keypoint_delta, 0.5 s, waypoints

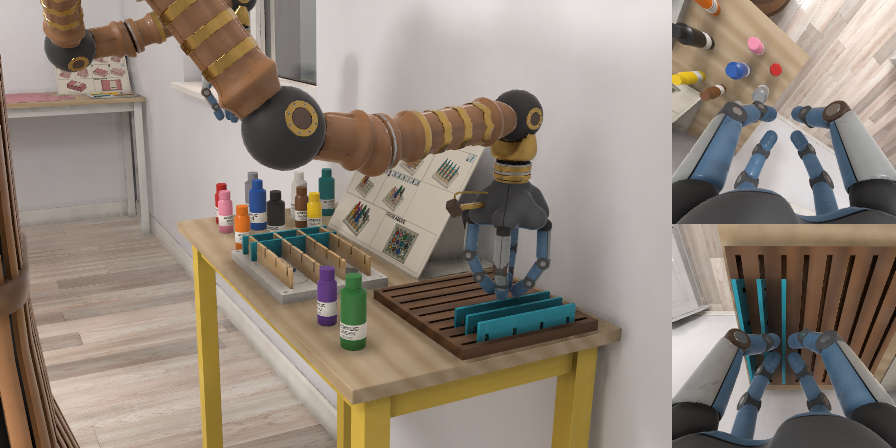R 281 455 1227, -1 100 0, 33 1 94, 23, tips 0 -22 179, 21 0 179, 0 21 179, -21 0 178. L -257 269 1937, -9 99 -5, -95 -11 -31, 37, tips 0 28 179, 28 0 179, 0 -28 179, -28 0 179. Base. Camera 1351, 0 27 96, 100 0 0

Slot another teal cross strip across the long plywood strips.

R499523501505499504502499495t500502500i499500500m500499500r500500500 L501500500496500498504501501t500500500i500500500m500500500r500500500 B500500500
